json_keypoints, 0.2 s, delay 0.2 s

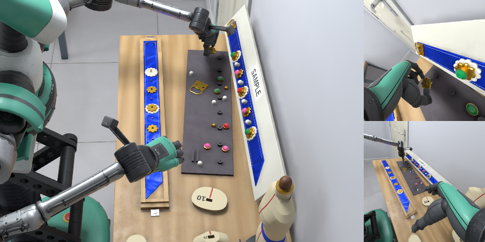R 391 -242 278, -21 37 -91, 80 60 6, 96, tips 15 -12 123, 21 106 124, 4 106 125, -13 107 122, -28 104 102. L 610 449 56, 1 0 -100, -39 -92 0, 16, tips 17 -23 108, 18 -65 109, 7 -44 67, -10 -41 59, -21 -40 54. Base. Camera 394 -1116 1305, 6 70 -71, 100 -6 2
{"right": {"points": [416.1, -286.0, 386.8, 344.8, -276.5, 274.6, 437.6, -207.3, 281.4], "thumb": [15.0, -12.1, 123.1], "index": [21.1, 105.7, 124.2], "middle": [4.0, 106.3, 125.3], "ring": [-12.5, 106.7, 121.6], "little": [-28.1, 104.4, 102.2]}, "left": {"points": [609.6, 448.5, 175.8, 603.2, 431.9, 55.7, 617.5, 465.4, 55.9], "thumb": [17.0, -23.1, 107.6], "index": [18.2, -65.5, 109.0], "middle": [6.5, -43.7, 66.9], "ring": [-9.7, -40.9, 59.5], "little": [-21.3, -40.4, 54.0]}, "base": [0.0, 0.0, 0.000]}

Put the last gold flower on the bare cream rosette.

{"right": {"points": [415.9, -285.7, 386.9, 344.6, -276.3, 274.7, 437.5, -207.1, 281.5], "thumb": [14.9, -12.0, 123.1]}, "left": {"points": [531.1, 422.7, 203.3, 527.2, 412.7, 83.3, 535.7, 432.6, 83.3], "thumb": [17.0, -31.1, 103.7], "index": [19.1, -53.3, 102.9], "middle": [6.5, -44.7, 63.8], "ring": [-9.7, -42.4, 56.8], "little": [-21.4, -41.6, 51.3]}}
